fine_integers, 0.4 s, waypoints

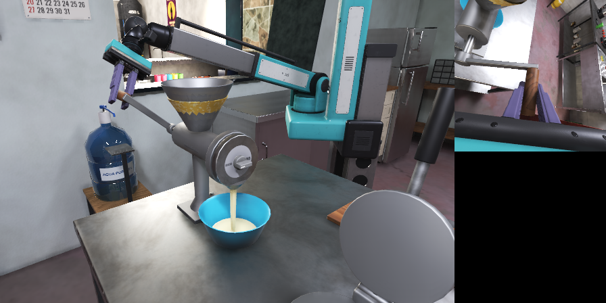R 648 731 291, -5 71 -70, 59 59 55, 26. Camera 242 1463 445, 14 -92 -36, -99 -14 -1
64777,73120,29083,-8013,-25413,-10317,2562

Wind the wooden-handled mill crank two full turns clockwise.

67901,76123,18936,-7989,-25506,-10388,1538
